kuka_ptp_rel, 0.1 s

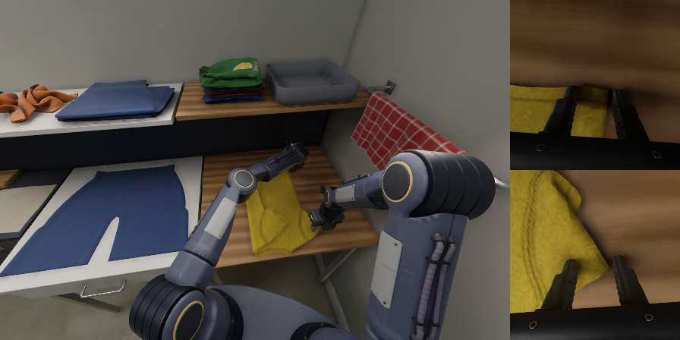R joints -28 45 -26 109 -1 28 -12, 453 -142 780, 7 3 -100, 37 -93 0, 37. L joints -8 90 48 28 -94 67 62, 753 26 778, 44 17 -88, 37 -93 0, 36. Torso joints 455. Base. Head 14 46. Camera 52 20 1470, 67 17 -72, 25 -97 0

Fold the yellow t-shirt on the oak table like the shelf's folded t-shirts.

R: PTP_REL {A1 0.09, A2 0.18, A3 0.06, A4 0.02, A5 0.03, A6 -0.21, A7 -0.01}
L: PTP_REL {A1 -0.22, A2 0.32, A3 0.00, A4 -0.60, A5 0.06, A6 -0.09, A7 -0.24}
